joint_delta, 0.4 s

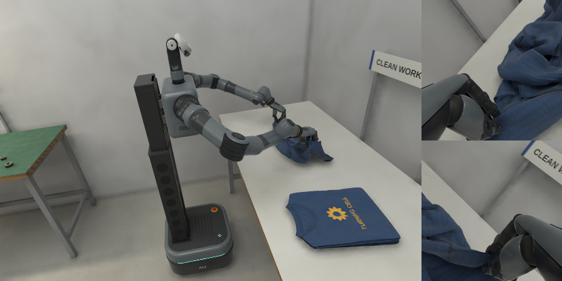R joints 43 73 -65 108 19 -31 69, 653 -217 937, 31 9 -95, 91 25 33, 0, tips 15 36 124, 24 49 124, 6 49 125, -13 46 120. L joints 49 59 -64 95 53 -43 33, 657 195 866, 0 0 -100, -92 39 0, 1, tips 16 -35 124, 24 -52 125, 6 -53 125, -13 -48 121. Torso joints 662. Base. Camera 78 -1249 1655, 7 86 -51, 98 -14 -11

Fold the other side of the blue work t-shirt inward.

R382434662509539441367500t504522492i499489496m500493496r500500500 L496511504513497501503499t502478492i499512495m500507497r499499500
